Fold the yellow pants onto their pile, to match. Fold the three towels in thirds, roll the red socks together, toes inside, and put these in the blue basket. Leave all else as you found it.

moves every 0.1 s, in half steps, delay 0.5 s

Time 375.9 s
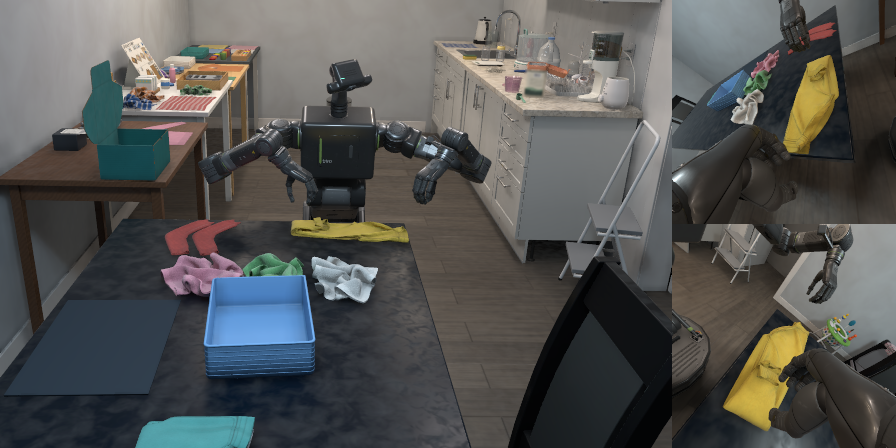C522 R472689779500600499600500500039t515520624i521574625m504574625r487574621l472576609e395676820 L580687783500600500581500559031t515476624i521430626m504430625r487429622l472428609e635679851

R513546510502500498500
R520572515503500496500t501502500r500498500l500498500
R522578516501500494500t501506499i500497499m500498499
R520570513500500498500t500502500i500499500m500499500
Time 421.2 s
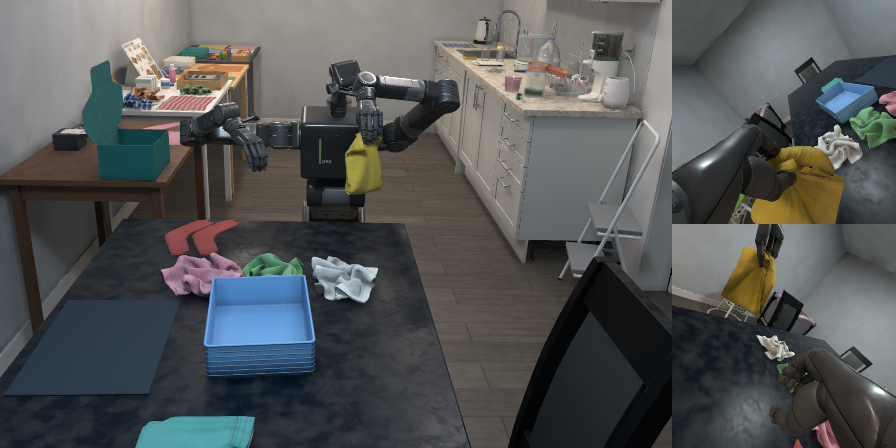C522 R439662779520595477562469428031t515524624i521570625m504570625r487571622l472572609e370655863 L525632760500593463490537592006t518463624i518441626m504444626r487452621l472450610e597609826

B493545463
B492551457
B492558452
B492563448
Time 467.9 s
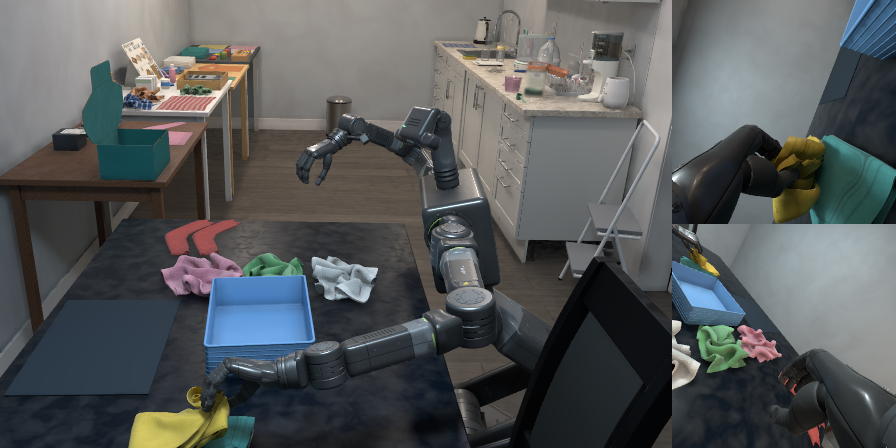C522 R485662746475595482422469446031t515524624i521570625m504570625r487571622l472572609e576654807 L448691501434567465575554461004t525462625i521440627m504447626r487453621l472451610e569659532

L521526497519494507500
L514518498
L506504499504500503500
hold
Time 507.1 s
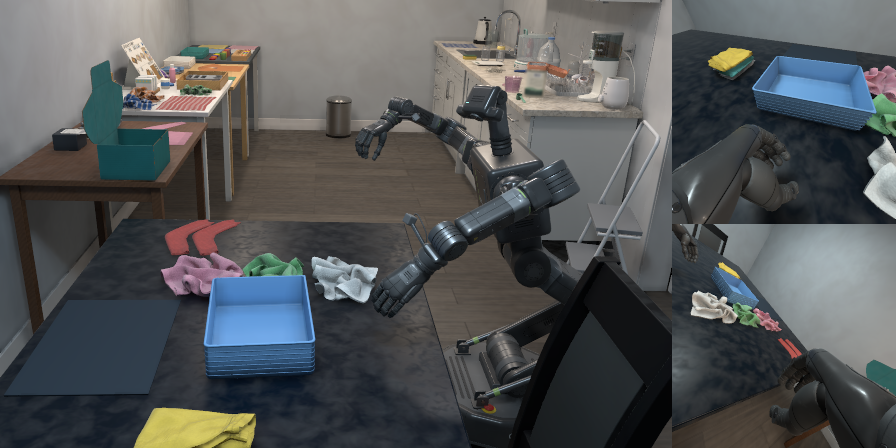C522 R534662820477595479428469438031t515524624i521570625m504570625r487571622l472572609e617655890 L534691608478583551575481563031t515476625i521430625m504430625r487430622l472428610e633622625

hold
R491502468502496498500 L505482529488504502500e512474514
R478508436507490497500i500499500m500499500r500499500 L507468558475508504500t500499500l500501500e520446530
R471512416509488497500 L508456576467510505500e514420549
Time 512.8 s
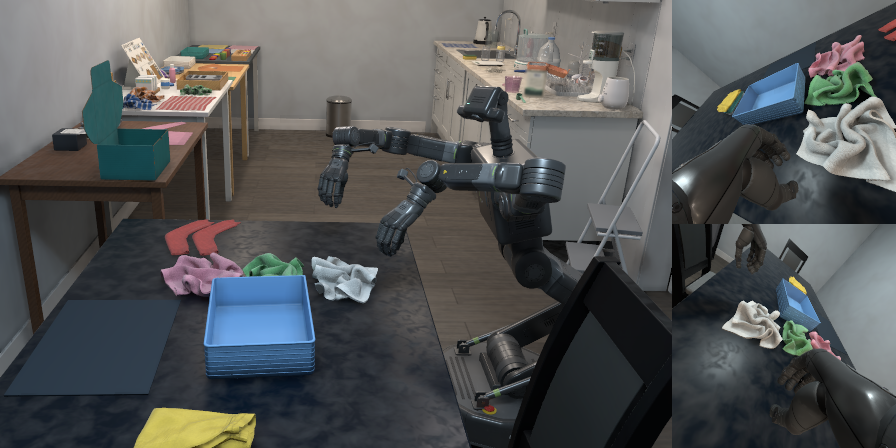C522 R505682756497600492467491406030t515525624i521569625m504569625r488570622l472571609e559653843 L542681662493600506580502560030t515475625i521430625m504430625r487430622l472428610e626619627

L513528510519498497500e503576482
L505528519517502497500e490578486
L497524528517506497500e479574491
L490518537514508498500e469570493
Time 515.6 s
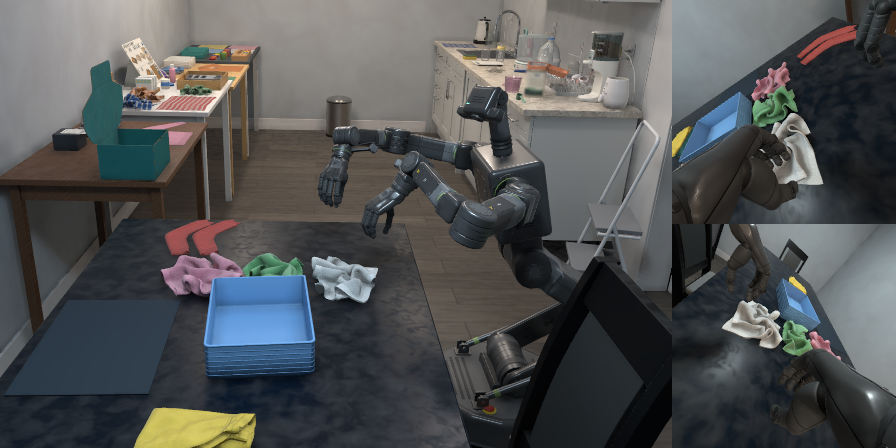C522 R505682756497600492467491406030t515525624i521569625m504569625r488570622l472571609e559653843 L534684700502600505597497524030t515475625i521430625m504430625r487430622l472428610e588650631

hold
hold
hold
L499530504493506503500
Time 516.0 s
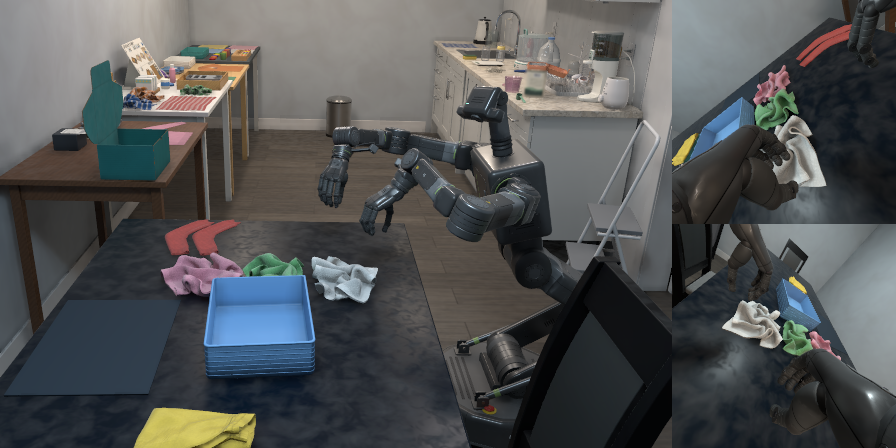C522 R505682756497600492467491406030t515525624i521569625m504569625r488570622l472571609e559653843 L534682701500600500597500522030t515475625i521430625m504430625r487430622l472428610e586646633

L497562504487510504500
L499584506485514504500
L497580506485514504500
L499582506485514506500e487530508
L497576506485512506500
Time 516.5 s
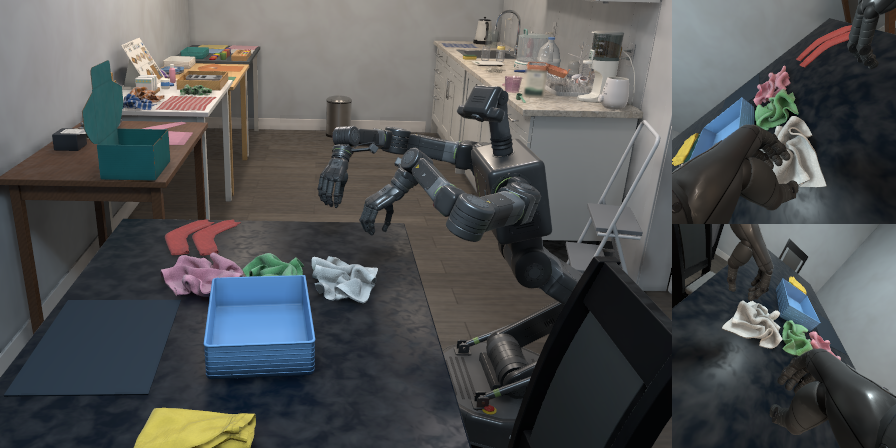C522 R505682756497600492467491406030t515525624i521569625m504569625r488570622l472571609e559653843 L534682701500600500597500522030t515475625i521430625m504430625r487430622l472428610e586646633

L499558504
L502538502
L502526500
L502522500
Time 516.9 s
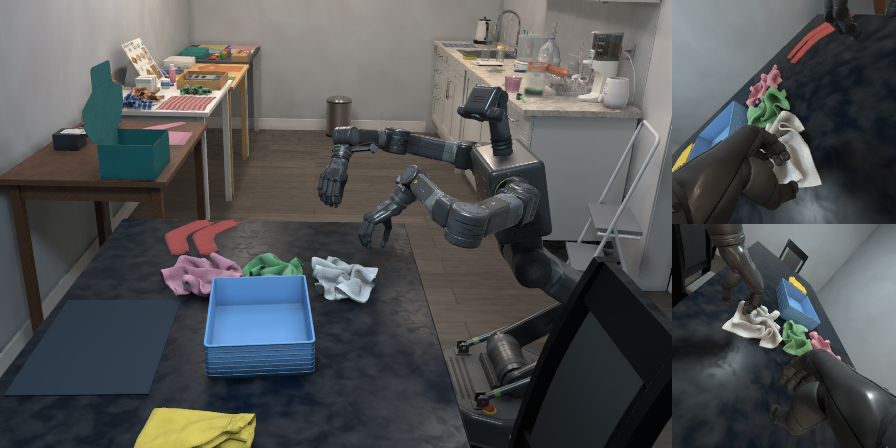C522 R505682756497600492467491406030t515525624i521569625m504569625r488570622l472571609e559653843 L533697701498600491599504514030t515475625i521430625m504430625r487430622l472428610e584652634

L502514500500500500500
L502504502
hold
hold
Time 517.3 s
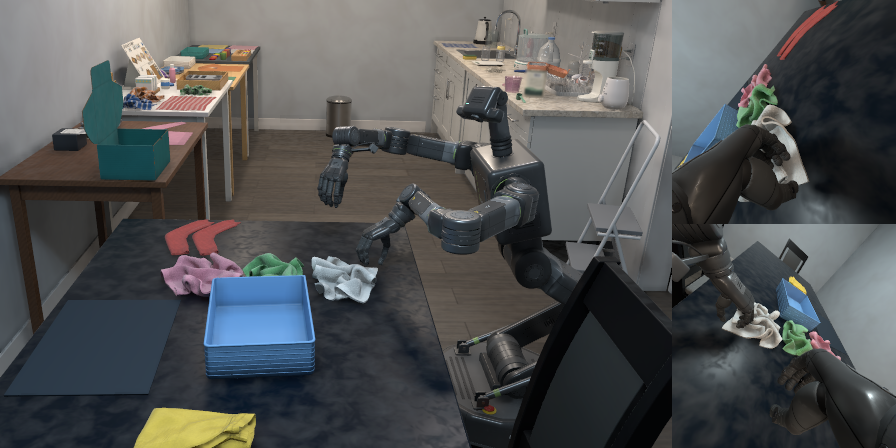C522 R505682756497600492467491406030t515525624i521569625m504569625r488570622l472571609e559653843 L532709702495599485599506508030t515475625i521430625m504430625r487430622l472428610e582657635

hold
L502498500
L502500500
L502504500
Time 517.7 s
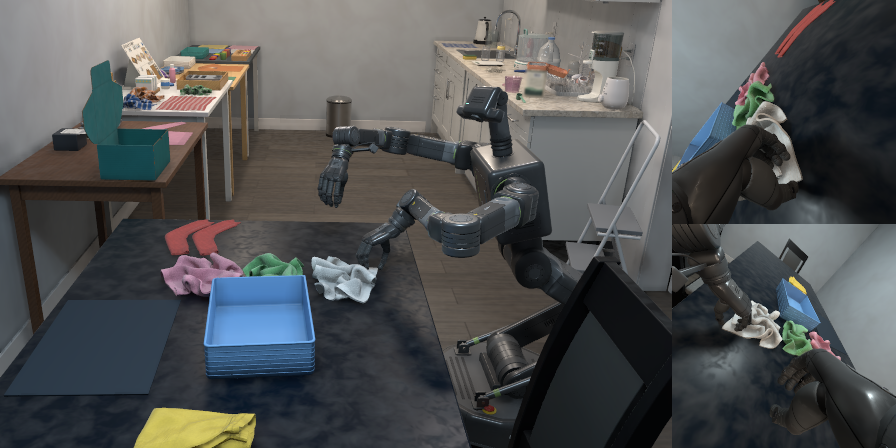C522 R505682756497600492467491406030t515525624i521569625m504569625r488570622l472571609e559653843 L532713702495599485599507508030t515475625i521430625m504430625r487430622l472428610e582659635

L500504500
L500504500t500497500i500501500m500501500r500505500l500505500
L500504500t501491498i500504499m500502499r500506500l500506500
Lt501486497i500506499m500504499
Lt501486496i500507498
Lt501485495i500508498m500505499r500502500l500501500
Li500507498r500502500l500502500
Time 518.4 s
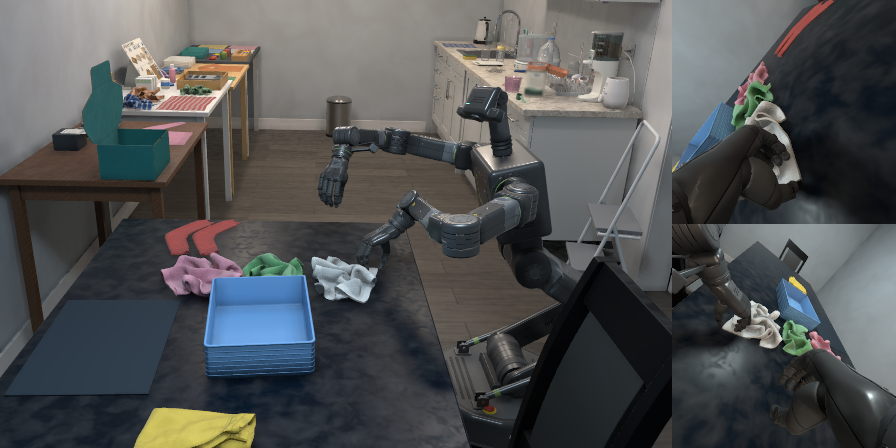C522 R505682756497600492467491406030t515525624i521569625m504569625r488570622l472571609e559653843 L532713702495599485599507508030t515475625i521431625m504430625r487430622l472428610e582659635

L504502501t501494498i500505499
Lt501498500i500503500m500502500r500502500l500502500
Lt500501501i500502500m500501500
L504502499t500503502r500503500l500502500
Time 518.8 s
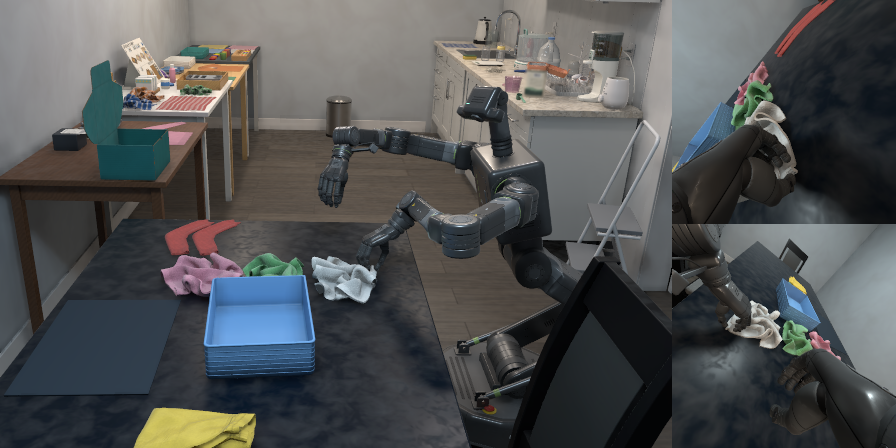C522 R505682756497600492467491406030t515525624i521569625m504569625r488570622l472571609e559653843 L532714702494599485599507508015t516464622i521435624m504434624r487436622l472434610e582660635

L504504499t500504502i500500501m500500501l500502500
Lt500505502
Lt500501501i500500501r500502500l500502500
Lt500501500m500501500r500502500
Lt500496499i500503500m500502500r500502500l500502500
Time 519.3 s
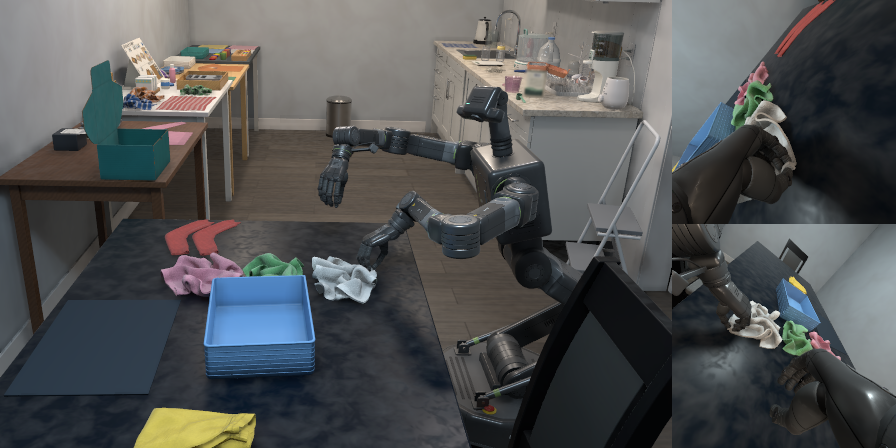C522 R505682756497600492467491406030t515525624i521569625m504569625r488570622l472571609e559653843 L532714702494599485599507508006t516459621i521439624m504438624r487438622l472437610e582660635

Lt501493498i500504499m500503499r500502500
L504504501t501488496i500507498m501504499
Lt502486495i500509497m501504498r501502500l500501500
L504502501m500504499
Lr500502500l500501500
L504504501t501488495i499509497l501501500
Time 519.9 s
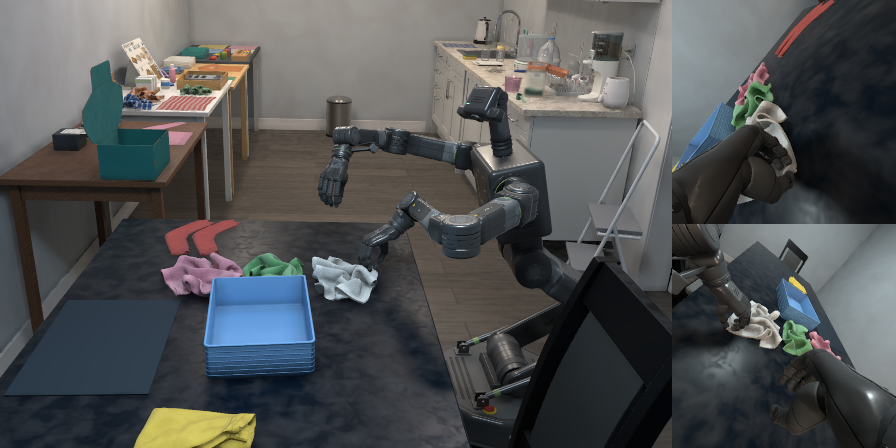C522 R505682756497600492467491406030t515525624i521569625m504569625r488570622l472571609e559653843 L532714702494599485599507508008t515462622i521440625m504438625r487441622l472440610e582660635

Li499510497m500503499r500502500l501502500
hold
hold
Lm501503499r500501500
Lt502487495
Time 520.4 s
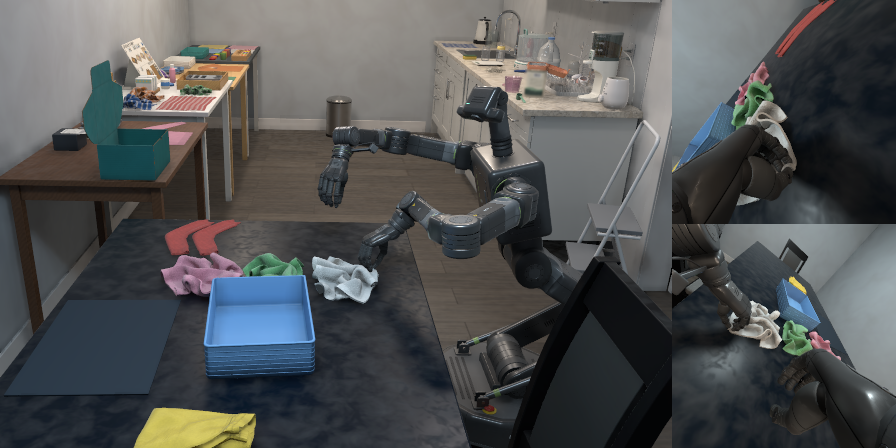C522 R505682756497600492467491406030t515525624i521569625m504569625r488570622l472571609e559653843 L532714701494599485599507508000t516456622i521441625m504442624r487443622l472441610e582660635

Lr500501500
Li499511497
Lm500504499r500501500l500501500
Lt501487494
Lt501486494m500504499r500502500
R501500494 L504502499i500512496m500504498l500501500
R498504465 L507496497502504500500
R495510430502500502500 L509486493504508503500t502485494
R493514408501500504500 L509480491508512503500l500501500
R493514406e478496423 L509476491508512503500t501488495i499510496m500503499
R492514410499500504500e480496422 L509476493507510505500t500494498i499507498m500502500r500501500
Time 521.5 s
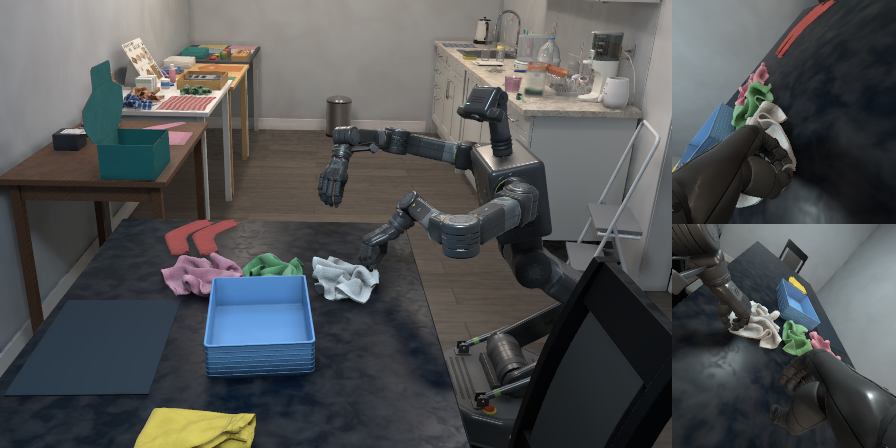C522 R505682756497600492467491406030t515525624i521569625m504569625r488570622l472571609e559653843 L532714702494599485599507508000t516457622i520441625m504443624r487446622l473444610e582660635

R492512412499500506500e485498420 L509476493507512505500t500496499i499506498m500501500
R495516428e489504433 L508482489511518506500
R497514443499502504500 L508484485515524507500
R499516455501504504500 L511490482517528507500t500494498i500507498m500502500l500501500
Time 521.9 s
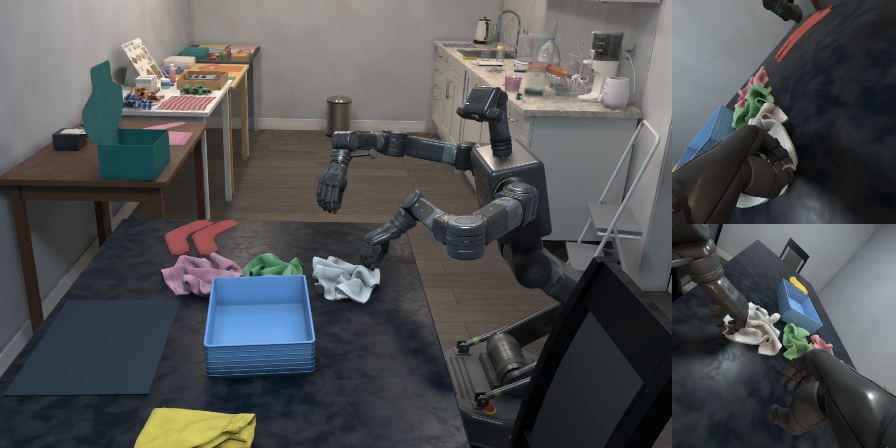C522 R504684745496600492468491406030t515525624i521569625m504569625r488570622l472571609e555653834 L533712701492599488600508504000t516456622i521442626m504444624r488447622l473445610e586659632

R501514456501504504500 L511492482519530507500
R501514456501502504500 L511492480519530507500
R499516455501502504500 L509492479519528507500i499508498m500502499r500501500
R499516455501502504500 L509490481519528509500t500495498i499507498
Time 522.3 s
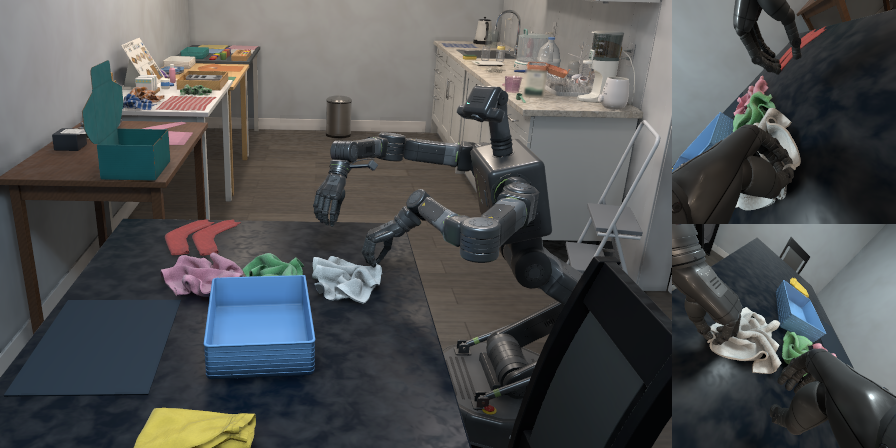C522 R502688727494600492468491406030t515525624i521570625m504569625r488570622l472571609e552653819 L534708699488599495599512495000t516457623i521441626m504444625r488448622l473445610e594658626

R499516455501502504500 L509492481519528509500
R499514455501502504500 L509492481519528509500t500494498l500501500
R501514458501502504500 L509490483517528507500
R502508474 L506492489511518506500
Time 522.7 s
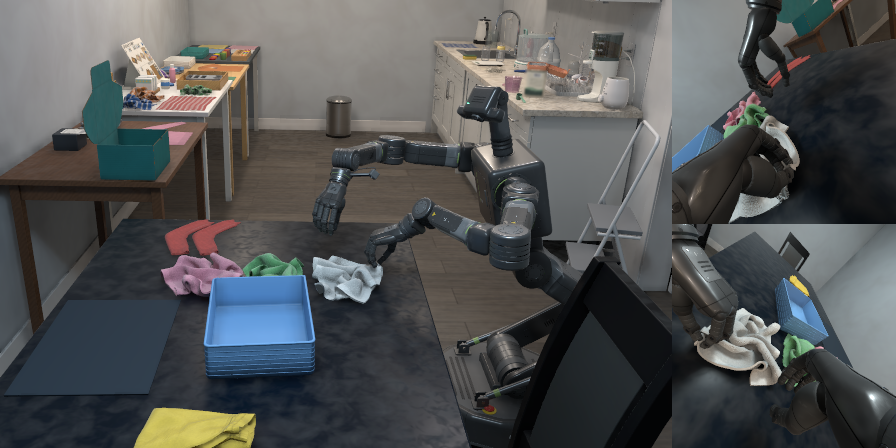C522 R502691717491599494466491406030t515525624i521570625m504569625r488570622l472571609e552653810 L536706696484598510596518477000t516457623i521441626m504444625r488448622l473446610e611659619

L503494496
hold
hold
hold
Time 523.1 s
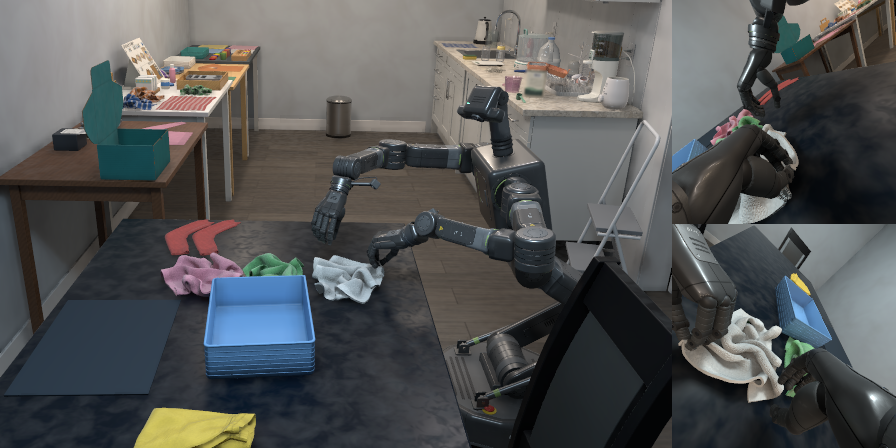C522 R501695708489599495465491407030t515525624i521570625m504569625r488570622l472571609e552655801 L537705692482595526588528462000t516457623i521441626m504445625r488449622l473447610e625660616

L502498502
R502496500
R504496501 L503498505
R504496501
